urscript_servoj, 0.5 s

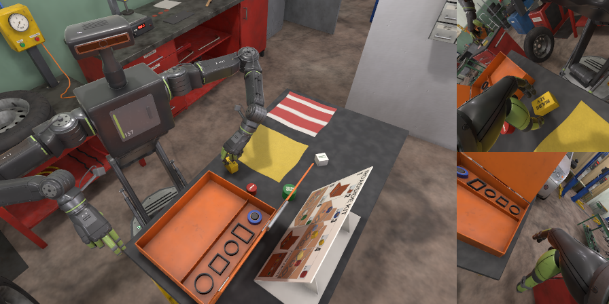R joints 82 80 -73 134 -111 72 -132, 399 -271 169, -1 0 -100, 99 16 -1, 96, tips 15 -12 123, 23 106 124, 6 106 125, -10 40 66, -21 39 60. L joints 97 81 -111 119 119 -60 -70, 319 266 72, 0 0 -100, 9 100 0, 53, tips 15 -13 125, 24 -81 125, 6 -81 125, -10 -40 66, -21 -39 60. Torso joints 393. Base. Camera 942 -190 932, -56 39 -73, 62 79 -5
servoj([1.4241, 1.3928, -1.2724, 2.3460, -1.9431, 1.2521, -2.3004]) # right
rq_move(0) # right
set_thumb([0.015, -0.012, 0.123]) # right
set_index([0.023, 0.106, 0.124]) # right
set_middle([0.006, 0.106, 0.125]) # right
set_ring([-0.010, 0.040, 0.066]) # right
set_little([-0.021, 0.039, 0.060]) # right
servoj([1.6975, 1.4205, -1.9346, 2.0826, 2.0844, -1.0526, -1.2163]) # left
rq_move(114) # left
set_thumb([0.015, -0.013, 0.125]) # left
set_index([0.024, -0.081, 0.125]) # left
set_middle([0.006, -0.081, 0.125]) # left
set_ring([-0.010, -0.040, 0.066]) # left
set_little([-0.021, -0.039, 0.060]) # left
set_torso([0.393])
set_base([0.000, 0.000, 0.0000])

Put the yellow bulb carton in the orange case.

set_ring([-0.010, 0.040, 0.067]) # right
servoj([1.6106, 1.4006, -1.9706, 2.0956, 2.0304, -0.9435, -1.2368]) # left
rq_move(113) # left
set_index([0.024, -0.080, 0.126]) # left
set_middle([0.006, -0.080, 0.125]) # left
set_little([-0.021, -0.039, 0.059]) # left
set_base([0.000, 0.000, 0.0001])
